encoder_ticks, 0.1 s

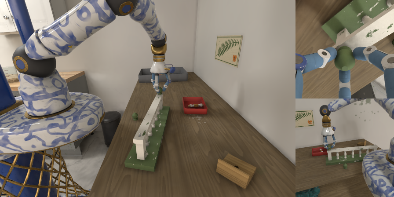R joints 8 59 66 96 -58 66 -117, 464 278 135, -1 0 -100, -98 -21 1, 27, tips 0 -22 147, 19 11 146, -19 11 147. Torso joints 582. Base. Camera 448 -472 391, -6 92 -38, 100 4 -6
2135,2721,2794,3143,1384,2800,716,27,0,-22,147,19,11,146,-19,11,147,582,0,0,2048

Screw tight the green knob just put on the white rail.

2130,2715,2783,3144,1392,2791,792,10,0,-15,144,10,5,142,-9,5,142,582,0,0,2048
